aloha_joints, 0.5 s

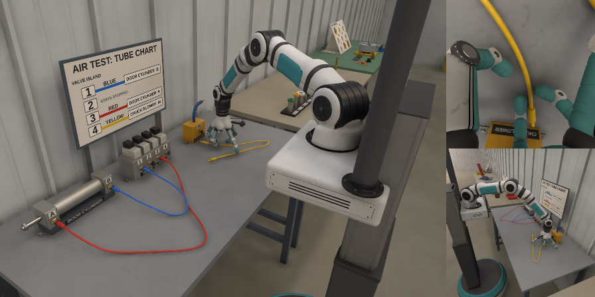R joints 31 70 66 0 44 -82, 623 -334 9, 0 0 -100, 63 77 0, 40, tips 0 -28 132, 112 -37 129, 16 23 132, -17 23 133, -113 -37 129. Torso joints 837. Base. Camera -104 882 771, 44 -75 -49, -85 -52 3
[0.538, 1.228, 1.147, 0.003, 0.771, -1.424, 0.26, 0.000, -0.028, 0.132, 0.112, -0.037, 0.129, 0.016, 0.023, 0.132, -0.017, 0.023, 0.133, -0.113, -0.037, 0.129, 0.837, 0.000, 0.000, 0.000]

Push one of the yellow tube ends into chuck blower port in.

[0.538, 1.246, 1.135, 0.003, 0.764, -1.416, 0.26, 0.000, -0.028, 0.132, 0.112, -0.037, 0.129, 0.016, 0.023, 0.132, -0.017, 0.023, 0.133, -0.114, -0.037, 0.128, 0.837, 0.000, 0.000, 0.000]
